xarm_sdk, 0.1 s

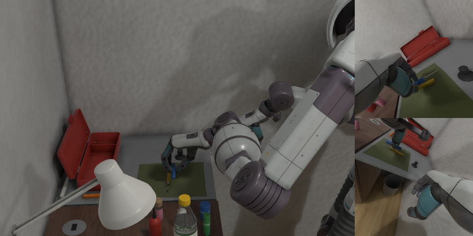R 398 -102 34, 0 0 -100, 99 11 0, 46, tips 21 25 153, 30 92 154, 6 91 154. L 593 126 59, 35 14 -93, -86 -34 -38, 8, tips 21 -41 153, 30 -70 154, 5 -70 154. Base. Camera 1 1491 1043, 34 -81 -47, -93 -37 -4
right.set_servo_cartesian([397.7, -102.4, 33.9, -179.8, 0.2, 96.5])
right.set_gripper_position(328)
right.move_thumb(21.3, 25.0, 153.4)
right.move_index(29.7, 91.6, 154.5)
right.move_middle(5.9, 91.2, 154.3)
left.set_servo_cartesian([592.9, 126.0, 59.4, -157.7, 0.3, -68.6])
left.set_gripper_position(57)
left.move_thumb(21.1, -41.3, 152.9)
left.move_index(29.8, -69.9, 154.5)
left.move_middle(5.3, -69.7, 154.3)
base.move(0.0, 0.0, 0.0)

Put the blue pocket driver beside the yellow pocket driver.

right.set_servo_cartesian([397.5, -102.4, 33.8, -179.8, 0.2, 96.5])
right.set_gripper_position(327)
right.move_thumb(21.5, 24.9, 153.4)
right.move_index(29.7, 91.7, 154.5)
right.move_middle(5.9, 91.3, 154.2)
left.set_servo_cartesian([589.3, 126.7, 51.4, -157.8, 0.3, -68.6])
left.set_gripper_position(0)
left.move_thumb(22.2, -54.1, 149.1)
left.move_index(29.5, -61.2, 151.5)
left.move_middle(5.6, -65.4, 152.5)
